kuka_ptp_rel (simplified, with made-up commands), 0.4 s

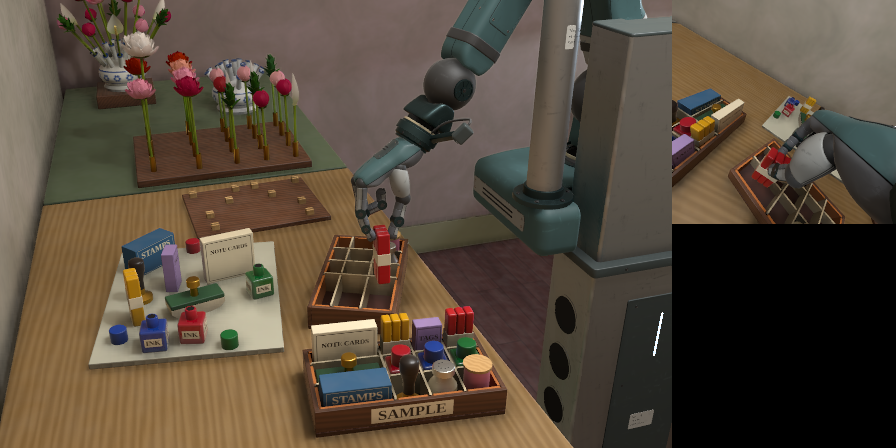R joints -100 6 138 -3 21, -43 425 147, -22 2 -98, 11 99 0, 6, tips 16 33 124, 15 63 125, 7 45 62. Torso joints 618. Base. Camera -974 739 637, 87 -23 -44, -26 -96 -2

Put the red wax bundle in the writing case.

PTP_REL {A1 6.95, A2 -0.83, A3 0.59, A4 0.75, A5 -1.55}
GRIP(0.0)
SET_base({forward 0.5, left 0.0, turn_left 0.01})
